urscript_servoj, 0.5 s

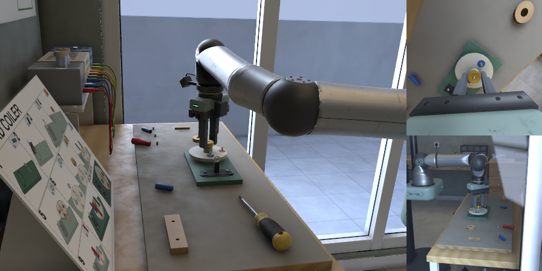R joints 0 87 -95 86 -93 -96 -37, 480 -390 79, 0 0 -100, -76 -65 0, 32. Torso joints 455. Base. Camera 702 558 429, -20 -92 -32, -98 20 3
servoj([-0.0048, 1.5248, -1.6642, 1.5067, -1.6148, -1.6691, -0.6421])
rq_move(182)
set_torso([0.455])
set_base([0.000, 0.000, 0.0000])

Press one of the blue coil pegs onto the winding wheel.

servoj([-0.0054, 1.5143, -1.6703, 1.5056, -1.6248, -1.6758, -0.6335])
rq_move(170)
